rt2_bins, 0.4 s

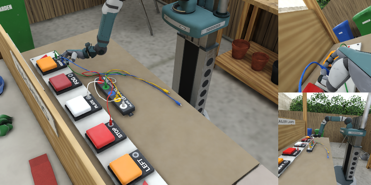R 728 -251 99, 93 24 -26, 25 -97 0, 0, tips 18 36 105, 19 57 108, 6 45 63. Base. Camera 1110 1033 1005, -43 -60 -67, -81 59 0

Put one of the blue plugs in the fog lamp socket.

0 129 128 120 133 124 128 255 128 128 128 128 128 128 128 128 128 128 128 128
